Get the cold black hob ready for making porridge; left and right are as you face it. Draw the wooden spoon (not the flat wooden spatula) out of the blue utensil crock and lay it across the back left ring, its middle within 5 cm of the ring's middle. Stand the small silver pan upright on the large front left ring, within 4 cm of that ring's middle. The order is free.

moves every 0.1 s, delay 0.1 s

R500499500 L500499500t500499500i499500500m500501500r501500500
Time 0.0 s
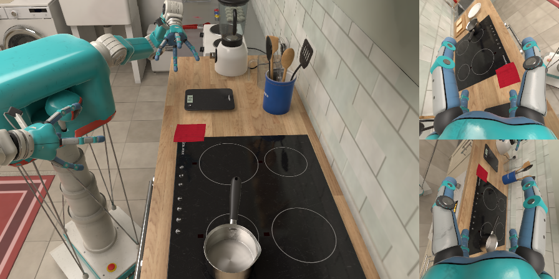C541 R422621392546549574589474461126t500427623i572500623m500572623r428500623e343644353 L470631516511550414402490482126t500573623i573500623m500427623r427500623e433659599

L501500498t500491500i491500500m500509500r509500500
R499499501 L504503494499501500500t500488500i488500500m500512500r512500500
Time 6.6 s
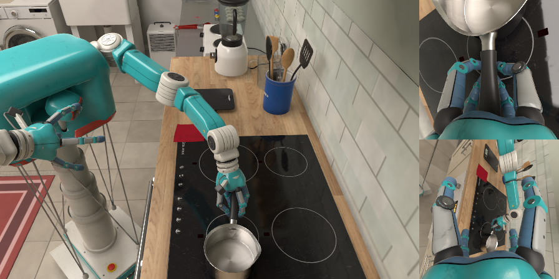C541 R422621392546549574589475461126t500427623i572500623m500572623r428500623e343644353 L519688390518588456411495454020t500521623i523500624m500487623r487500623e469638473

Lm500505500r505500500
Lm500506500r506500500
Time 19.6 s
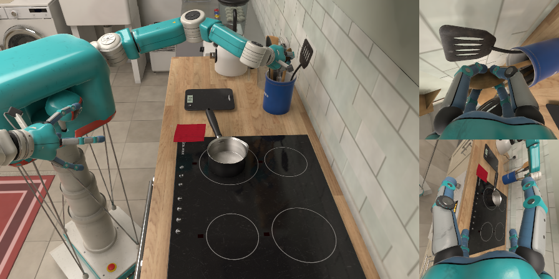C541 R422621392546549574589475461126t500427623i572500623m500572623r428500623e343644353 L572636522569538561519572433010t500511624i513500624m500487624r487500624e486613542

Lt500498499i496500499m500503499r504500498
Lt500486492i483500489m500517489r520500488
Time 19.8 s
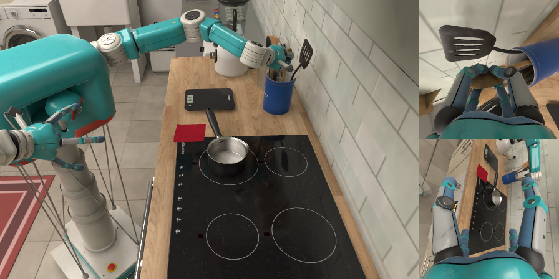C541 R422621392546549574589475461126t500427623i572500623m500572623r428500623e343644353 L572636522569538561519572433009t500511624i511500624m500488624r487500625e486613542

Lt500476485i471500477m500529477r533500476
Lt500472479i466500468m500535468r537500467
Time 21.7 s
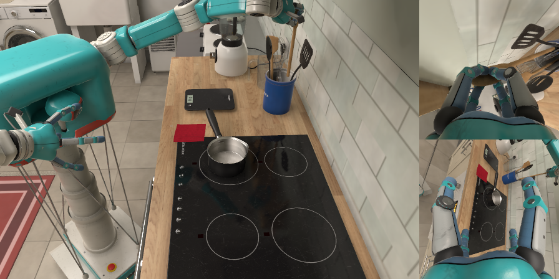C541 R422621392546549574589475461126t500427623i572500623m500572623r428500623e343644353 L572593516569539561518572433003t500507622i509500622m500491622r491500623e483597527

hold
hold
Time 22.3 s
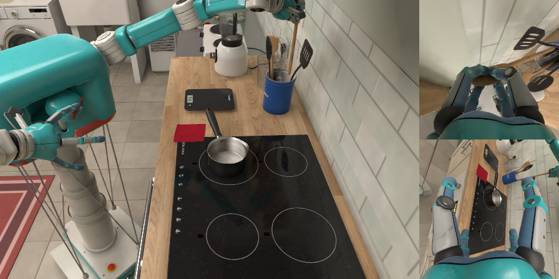C541 R422621392546549574589475461126t500427623i572500623m500572623r428500623e343644353 L572591513570540559517571432003t500507622i509500622m500491622r491500623e482595524

L501509469489505502500
L500516472487504502500
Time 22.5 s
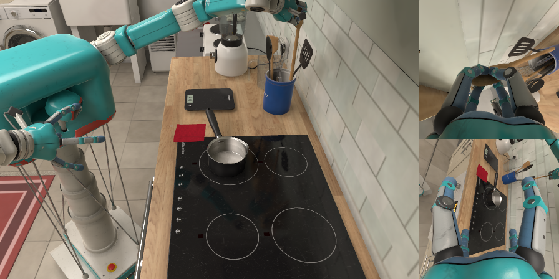C541 R422621392546549574589475461126t500427623i572500623m500572623r428500623e343644353 L572592507572544553513567427003t500507622i509500622m500491622r491500623e482595521

L499523480485501502500
L497528488484497502500
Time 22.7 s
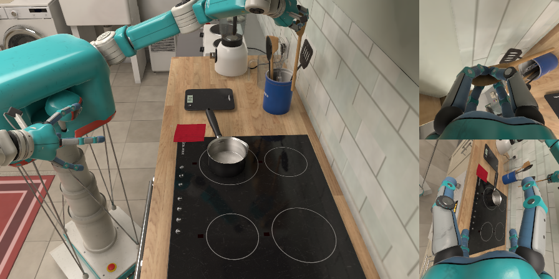C541 R422621392546549574589475461126t500427623i572500623m500572623r428500623e343644353 L573595500573550546509560420003t500507622i509500622m500491622r491500623e482596518

L496531493484495503500i467500470
L496533494483494503500
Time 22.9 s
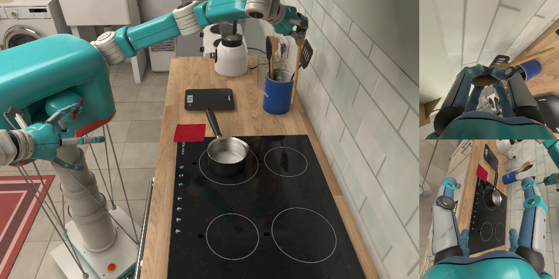C541 R422621392546549574589475461126t500427623i572500623m500572623r428500623e343644353 L572602496571557541510550414003t500507622i509500622m500491622r491500623e483598518

L496534495483494503500
L495535495483494503500
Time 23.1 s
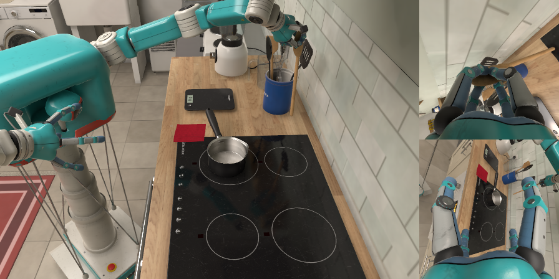C541 R422621392546549574589475461126t500427623i572500623m500572623r428500623e343644353 L571610495568563537513539409003t500507622i509500622m500491622r491500623e484601520

L495534495483494503500
L495534495483494503500
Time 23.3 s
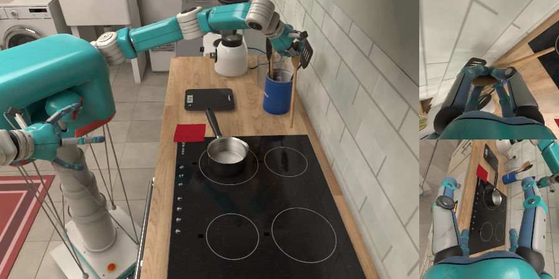C541 R422621392546549574589475461126t500427623i572500623m500572623r428500623e343644353 L570618493565569531517527405003t500507622i509500622m500491622r491500623e486604523

L496534495483494503500
L496535495483494503500
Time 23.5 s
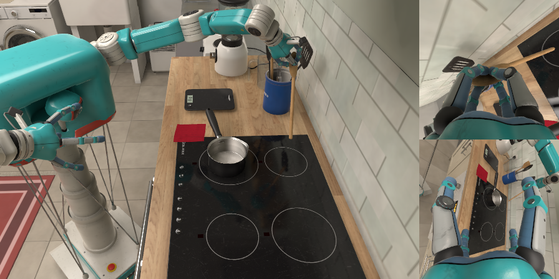C541 R422621392546549574589475461126t500427623i572500623m500572623r428500623e343644353 L569626492562574525521515403003t500507622i509500622m500491622r491500623e486607526

L496534495483494503500
L495534495483494503500
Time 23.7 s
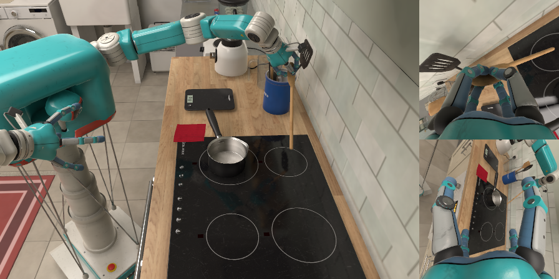C541 R422621392546549574589475461126t500427623i572500623m500572623r428500623e343644353 L569634490559579518525503403003t500507622i509500622m500491622r491500623e487611529

L495534495483494503500
L495534495483495504500
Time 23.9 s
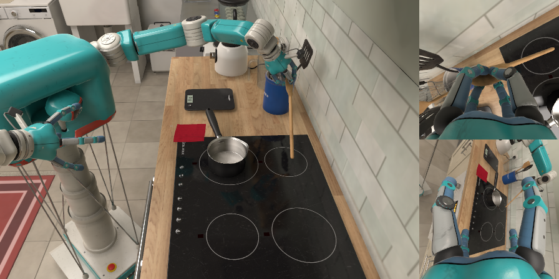C541 R422621392546549574589475461126t500427623i572500623m500572623r428500623e343644353 L568642489557582510530491405003t500507622i509500622m500491622r491500623e488614532

L495534495483495504500
L495534495484494503500
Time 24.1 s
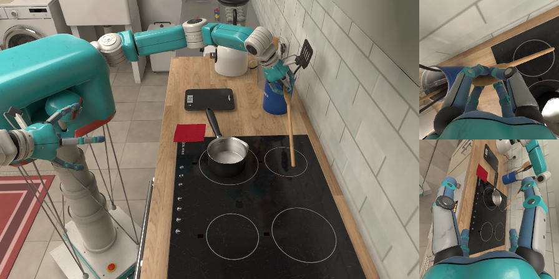C541 R422621392546549574589475461126t500427623i572500623m500572623r428500623e343644353 L567650487554584502534480408003t500507622i509500622m500491622r491500623e488618536

L495535495483494503500
L495535495483494503500
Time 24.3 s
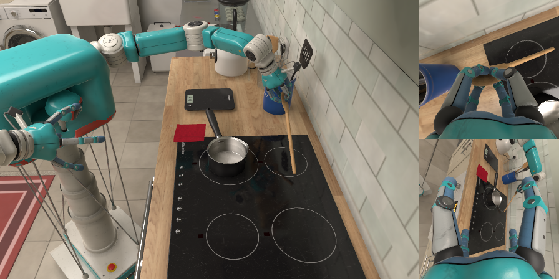C541 R422621392546549574589475461126t500427623i572500623m500572623r428500623e343644353 L566658485552585494539470413003t500507622i509500622m500491622r491500623e488622539

L495535495483494503500
L495535494483494503500
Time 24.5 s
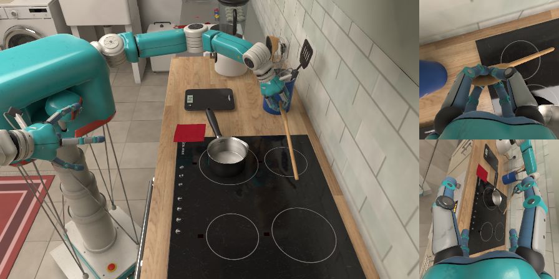C541 R422621392546549574589475461126t500427623i572500623m500572623r428500623e343644353 L565666484551585485544460420003t500507622i509500622m500491622r491500623e487626543

L496535495483494503500
L496535496484495503500
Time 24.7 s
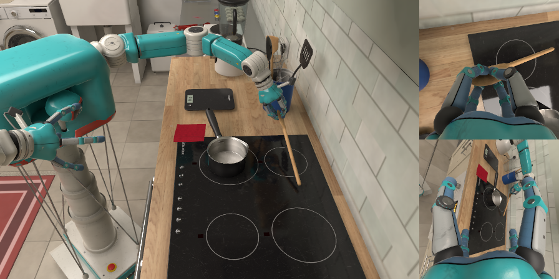C541 R422621392546549574589475461126t500427623i572500623m500572623r428500623e343644353 L564674482550584477548451427003t500507622i509500622m500491622r491500623e487630545

L496534498487496502500
L497531499489496501500
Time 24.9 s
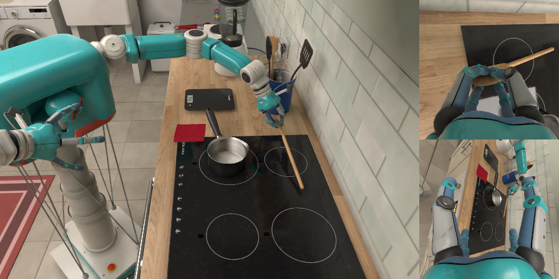C541 R422621392546549574589475461126t500427623i572500623m500572623r428500623e343644353 L564682481549581469552444436003t500507622i509500622m500491622r491500623e486634548

L498524499492498501500
L499517500495499500500
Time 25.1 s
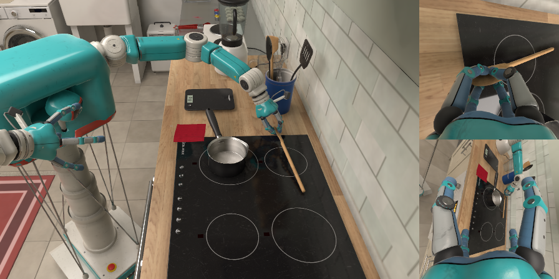C541 R422621392546549574589475461126t500427623i572500623m500572623r428500623e343644353 L563689481549579463555439443003t500507622i509500622m500491622r491500623e485638549

L499509501
L499509502
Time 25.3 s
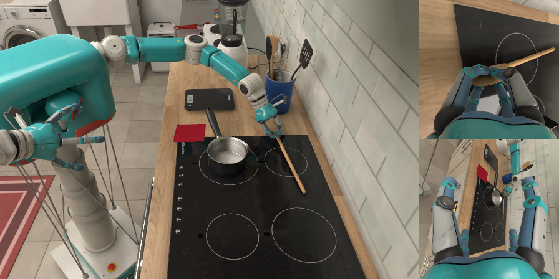C541 R421621392546549574589474461126t500427623i572500623m500572623r428500623e343644353 L563692480550577460555437446003t500508622i509500622m500491622r491500623e485640550

hold
hold
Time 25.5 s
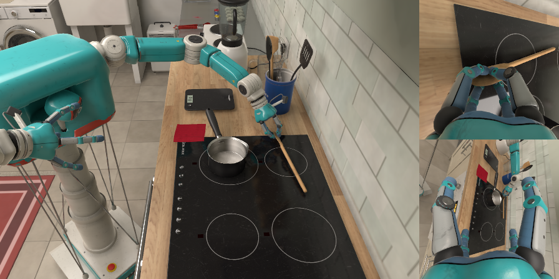C541 R421621392546549574589474461126t500427623i572500623m500572623r428500623e343644353 L563692480550576460555436447003t500508622i509500622m500491622r491500623e484640550

L500509501502500502500t500487493i481500487m500520487r520500488
Lt500501500i499500500m500501500r501500500
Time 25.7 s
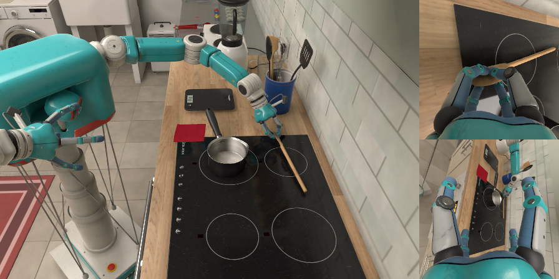C541 R421621392546549574589474461126t500427623i572500623m500572623r428500623e343644353 L563692480550576459555435447003t500508622i509500622m500491622r491500623e484640550

Lt500502500i501500500m500499500r499500500
Lt500502500i503500500m500497500r497500500
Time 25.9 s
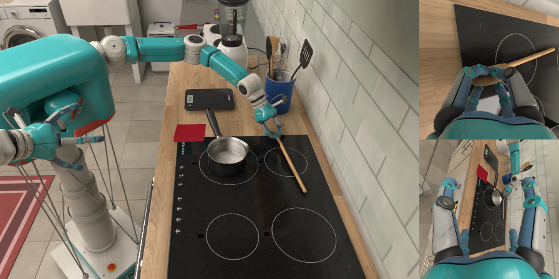C541 R421621392546549574589474461126t500427623i572500623m500572623r428500623e343644353 L563692480550577460555436447004t500508623i509500622m500490623r490500623e485640550

L500507501t500502499i503500499m500497499r497500499
Lt500507499i508500500m500492500r493500499
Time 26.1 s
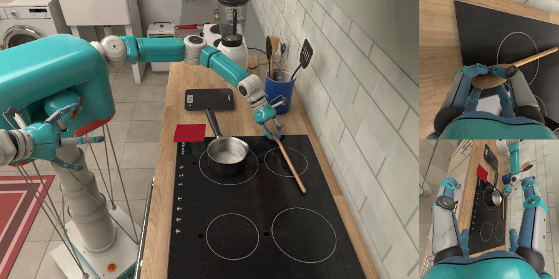C541 R421621392546549574589474461126t500427623i572500623m500572623r428500623e343644353 L563694481549577460556437446009t500512623i511500623m500489623r488500624e485640550

Lt500512499i513500500m500489500r489500499
Lt500511500i510500501m500491501r489500500
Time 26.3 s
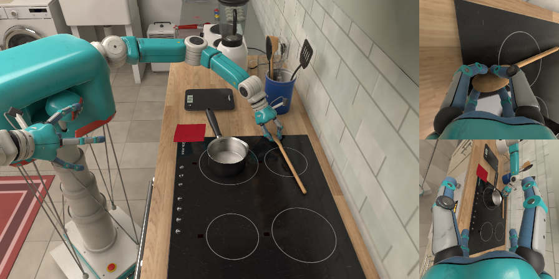C541 R422621392546549574589475461126t500427623i572500623m500572623r428500623e343644353 L563695481549578461556437446013t500513623i514500622m500486622r486500623e485641549

Lt500505501i505500501r494500501
Lr499500501
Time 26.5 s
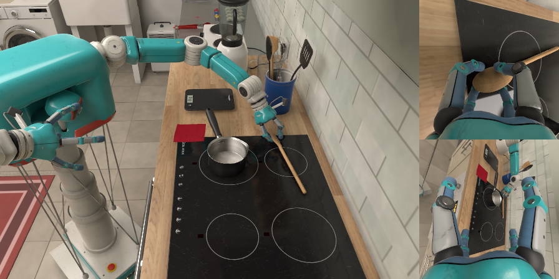C541 R421621392546549574589474461126t500427623i572500623m500572623r428500623e343644353 L563695481549578461556437446028t500522622i521500623m500480623r479500623e485641549

Lr501500500
Lm500497501
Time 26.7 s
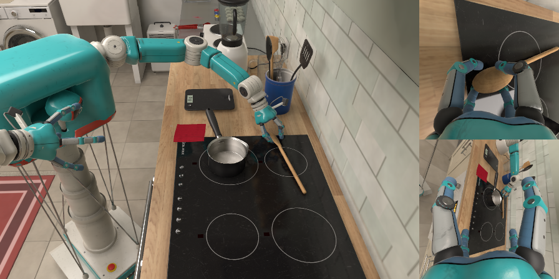C541 R422621392546549574589474461126t500427623i572500623m500572623r428500623e343644353 L563695481549578461556437446030t500523623i523500623m500479623r477500624e485641549

hold
hold
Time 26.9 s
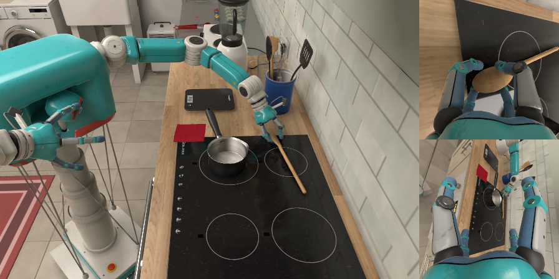C541 R422621392546549574589474461126t500427623i572500623m500572623r428500623e343644353 L563695481549578461556437446030t500523623i523500623m500479623r478500623e485641549

L498496502t500508500i508500500m500488501r492500500
L495492504t500516500i516500500m500476500r483500500
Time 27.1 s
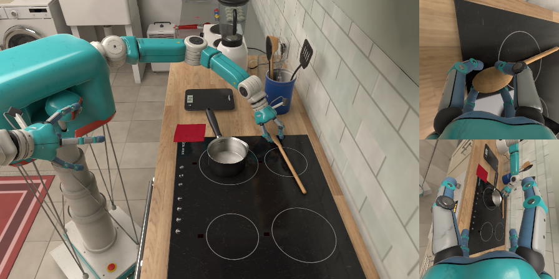C541 R422621392546549574589475461126t500427623i572500623m500572623r428500623e343644353 L563694481549578461556437445030t500523623i523500623m500479623r478500623e485641549

L492486506t500520500i520500500m500470498r480500500
L489479507m500472497
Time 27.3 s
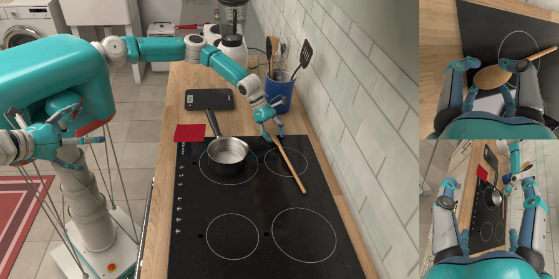C541 R422621392546549574589475461126t500427623i572500623m500572623r428500623e343644353 L562693481549578461556437445053t500533624i532500624m500467623r468500623e484640551

L486470506m500486499
L483462504m500502501
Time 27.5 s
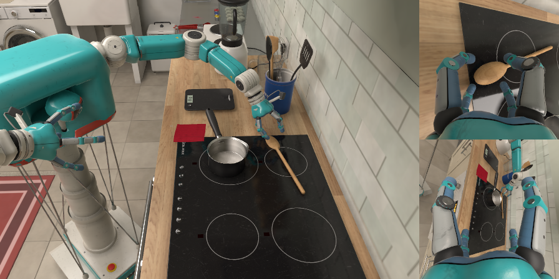C541 R422621392546549574589475461126t500427623i572500623m500572623r428500623e343644353 L559688483549578461556437445079t500542623i541500624m500449622r459500623e483637554

L481456501m500508502
L481453498m500508501
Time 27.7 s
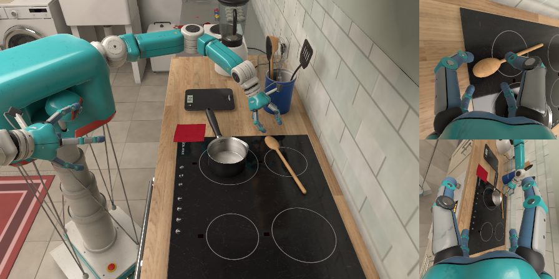C541 R422621392546549574589475461126t500427623i572500623m500572623r428500623e343644353 L555679483549578461556437445080t500544623i543500623m500450622r457500623e482632558

L482452497
L482452497
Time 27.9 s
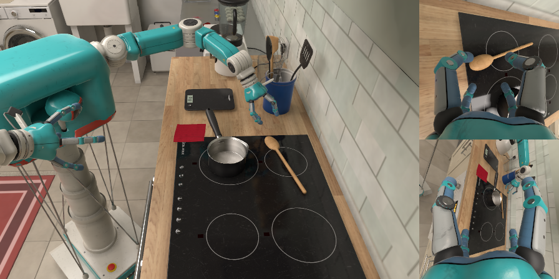C541 R422621392546549574589475461126t500427623i572500623m500572623r428500623e343644353 L551669483549578461556437445075t500544623i543500623m500455623r457500623e481627560

L484457497
L486465497m500501500
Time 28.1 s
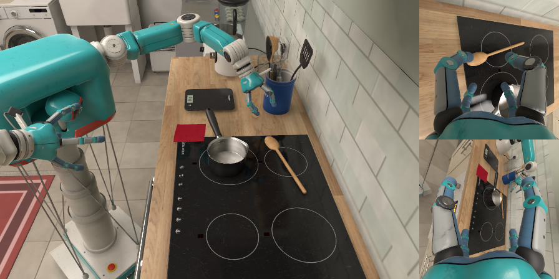C541 R422621392546549574589475461126t500427623i572500623m500572623r428500623e343644353 L547659482549578461556437445075t500544623i543500623m500456623r457500623e480622561

L490476498
L494484500
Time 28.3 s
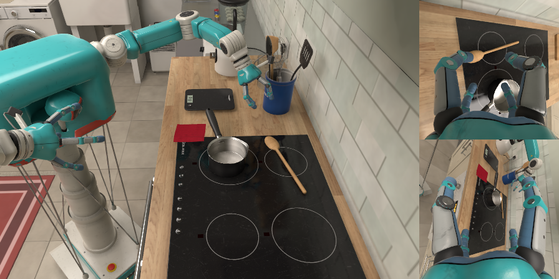C541 R421621392546549574589474461126t500427623i572500623m500572623r428500623e343644353 L544652481549578461556437445074t500544623i543500623m500456623r457500623e479620562

L497492500
L499496500
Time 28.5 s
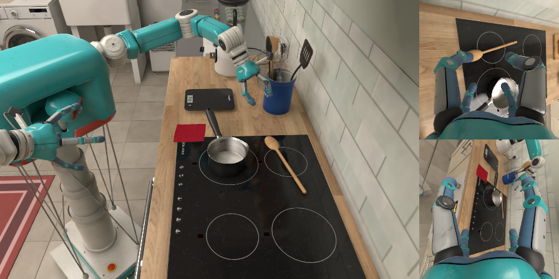C541 R422621392546549574589475461126t500427623i572500623m500572623r428500623e343644353 L543650481549578461556437445074t500544623i543500623m500456623r457500623e479618562

hold
hold
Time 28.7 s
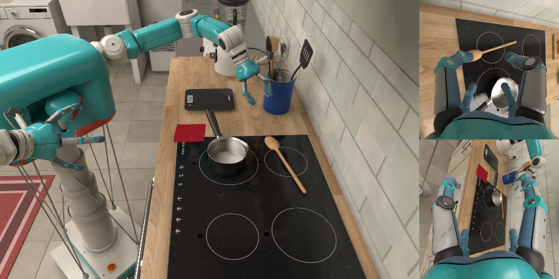C541 R422621392546549574589475461126t500427623i572500623m500572623r428500623e343644353 L543649481549578461556437445074t500544623i543500623m500456623r457500623e479618562

hold
hold
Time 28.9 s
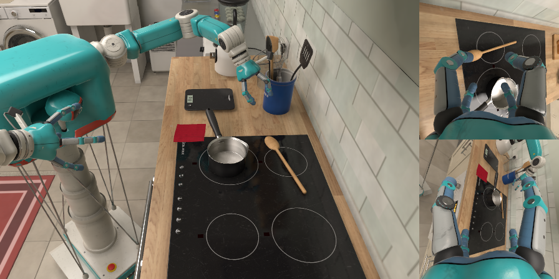C541 R422621392546549574589475461126t500427623i572500623m500572623r428500623e343644353 L543649481549578461556437445074t500544623i543500623m500456623r457500623e479618562

hold
hold
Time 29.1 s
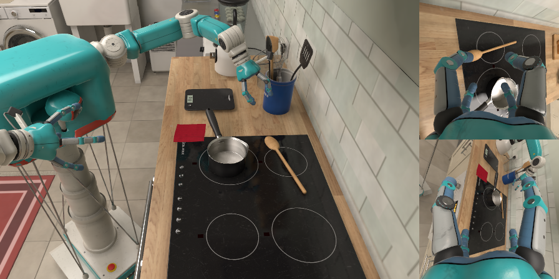C541 R422621392546549574589475461126t500427623i572500623m500572623r428500623e343644353 L543649481549578461556437445074t500544623i543500623m500456623r457500623e479618562

hold
hold
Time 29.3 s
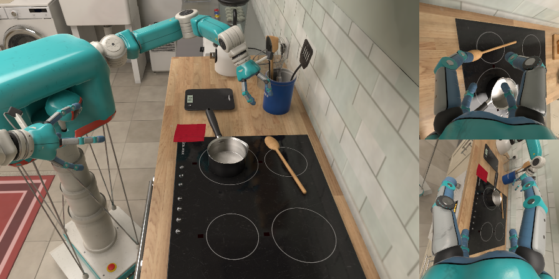C541 R422621392546549574589475461126t500427623i572500623m500572623r428500623e343644353 L543649481549578461556437445074t500544623i543500623m500456623r457500623e479618562

done
